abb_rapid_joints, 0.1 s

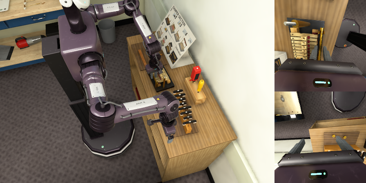R joints 4 108 -19 107 -71 14 106, 362 -497 212, 0 0 -100, 0 100 0, 110. L joints 93 1 -118 83 -62 6 -94, 448 -34 82, 0 0 -100, -100 -6 0, 19. Torso joints 840. Base. Camera 149 -869 1229, 11 54 -83, 96 -26 -4
T_ROB_R: MoveAbsJ [4.4,108.4,-18.5,107.3,-71.3,13.5,105.8], vmax, fine, tool0;
T_ROB_R: g_MoveTo 110.0;
T_ROB_L: MoveAbsJ [93.0,1.2,-118.3,83.2,-62.1,6.2,-93.9], vmax, fine, tool0;
T_ROB_L: g_MoveTo 18.7;
Set_torso [839.7];
Set_base [0.0,0.0,0.0];

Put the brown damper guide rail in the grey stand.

T_ROB_R: MoveAbsJ [4.4,108.4,-18.4,107.3,-71.4,13.5,105.9], vmax, fine, tool0;
T_ROB_L: MoveAbsJ [93.5,1.4,-118.0,83.5,-62.5,6.6,-93.8], vmax, fine, tool0;
Set_base [-0.1,0.1,0.0];
